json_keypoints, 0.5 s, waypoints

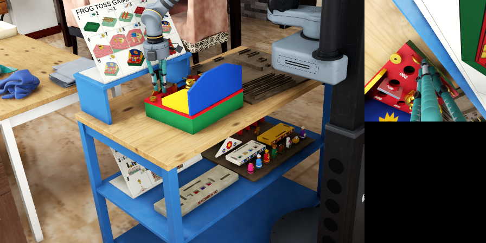R 593 309 92, 0 0 -100, 100 7 0, 22. Base. Camera -753 1335 816, 68 -57 -46, -67 -74 -8
{"arm": {"points": [592.5, 308.7, 211.9, 571.7, 307.1, 91.9, 613.4, 310.0, 91.9]}, "base": [0.0, 0.0, 0.000]}

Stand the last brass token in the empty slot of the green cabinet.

{"arm": {"points": [593.0, 287.2, 304.0, 572.1, 285.6, 184.0, 613.9, 288.5, 184.0]}}
